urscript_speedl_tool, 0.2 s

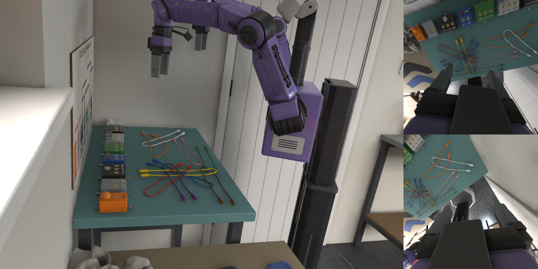R 5 95 1593, 0 100 0, 22 0 98, 94. L -129 169 1177, 0 100 0, 21 0 98, 79. Base. Camera 1349, 3 31 95, 99 -11 0

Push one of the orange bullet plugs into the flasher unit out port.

speedl(in_tool([0.000, 0.000, 0.000, 0.00, 0.00, 0.00]), a=5) # right
rq_move(0) # right
speedl(in_tool([0.053, 0.122, 0.109, -0.01, -0.23, -0.64]), a=5) # left
rq_move(109) # left
set_base([0.000, 0.000, 0.00])
